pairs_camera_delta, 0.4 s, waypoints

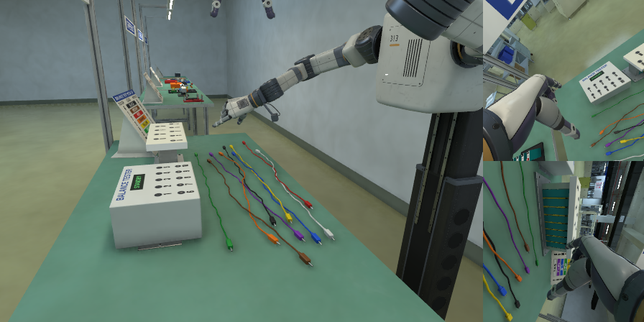R -57 -149 1221, -46 42 78, -81 16 -57, 72, tips 15 -12 123, 15 105 124, 6 44 74, -10 40 66, -21 39 60. L 2 -300 615, 0 95 33, 97 -8 23, 72, tips 15 12 123, 15 -105 124, 6 -43 74, -10 -40 66, -21 -39 60. Camera 421, 0 -95 -33

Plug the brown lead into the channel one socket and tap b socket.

R: position x=+28 y=+5 z=+26 rotation rx=-1.6 ry=+12.8 rz=+0.8 grip=+1 thumb thumb_x=+0 thumb_y=+0 thumb_z=+0 index index_x=+0 index_y=+0 index_z=+0 middle middle_x=+0 middle_y=+0 middle_z=+1 ring ring_x=-1 ring_y=+0 ring_z=+1 little little_x=+0 little_y=+0 little_z=+0 | L: position x=+0 y=+0 z=+0 grip=+1 thumb thumb_x=+0 thumb_y=+0 thumb_z=+0 index index_x=+0 index_y=+0 index_z=+0 middle middle_x=+0 middle_y=+0 middle_z=+1 ring ring_x=+0 ring_y=+0 ring_z=+0 little little_x=+0 little_y=+0 little_z=+0
